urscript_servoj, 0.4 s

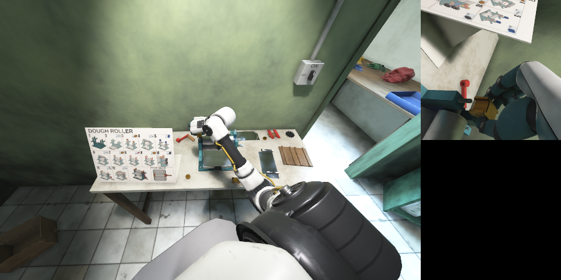R joints 14 23 118 33 -81 -52, 516 -291 216, 46 -30 -84, 57 82 1, 18, tips 16 31 125, 21 64 127, 3 65 127, -12 77 122, -27 79 109. Torso joints 448. Base. Head -34 47. Camera 57 -49 720, 56 -38 -73, -56 -83 0
servoj([0.2408, 0.3929, 2.0618, 0.5842, -1.4098, -0.9066])
rq_move(206)
set_thumb([0.016, 0.031, 0.125])
set_index([0.021, 0.064, 0.127])
set_middle([0.003, 0.065, 0.127])
set_ring([-0.012, 0.077, 0.122])
set_little([-0.027, 0.079, 0.109])
set_torso([0.448])
set_base([0.000, 0.000, 0.0000])
set_head([-0.5941, 0.8201])

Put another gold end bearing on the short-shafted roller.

servoj([0.2342, 0.3889, 2.0541, 0.5819, -1.3981, -0.9169])
rq_move(246)
set_thumb([0.015, 0.047, 0.120])
set_index([0.021, 0.055, 0.125])
set_middle([0.004, 0.056, 0.124])
set_head([-0.5915, 0.8191])
